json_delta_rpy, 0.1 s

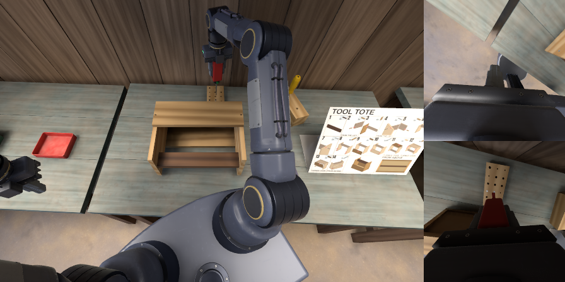R 631 -363 220, 0 0 -100, -22 -97 0, 42. L 388 321 282, 0 0 -100, 0 -100 0, 0. Base. Head -27 61. Camera 33 -31 827, 43 -22 -87, -46 -89 0

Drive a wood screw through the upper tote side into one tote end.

{"right": {"position": {"x": -0.3, "y": 0.4, "z": -5.5}, "grip": 0.29}}
